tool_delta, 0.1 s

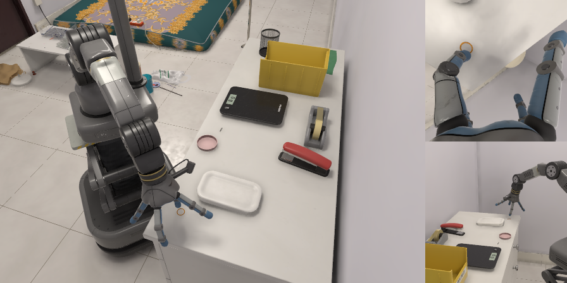R -109 629 361, 19 94 -30, -13 -27 -95, 108, tips 0 -61 123, 95 0 110, 0 60 123, -95 0 110. Camera 683, -1 71 70, 100 2 0

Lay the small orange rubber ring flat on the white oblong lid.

R504481495511491506485t500506500i502500499m500489500r498500499
